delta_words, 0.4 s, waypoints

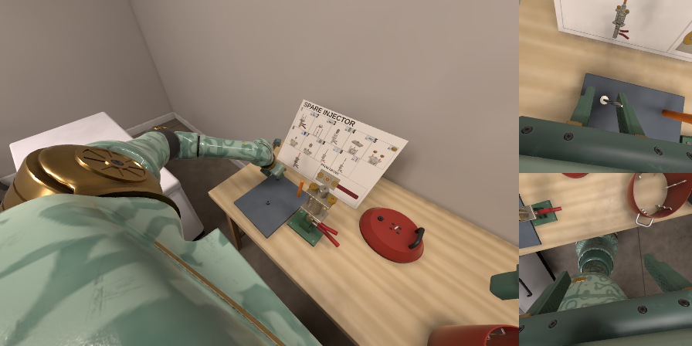R 278 192 -14, 0 100 0, 70 0 -71, 110. L 82 568 504, 38 87 32, 68 -3 -73, 33. Base. Camera 622, 0 75 66, 100 0 0

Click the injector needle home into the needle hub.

R right 0 L left 1 down 26 near 1 tipaway 0 B500500500
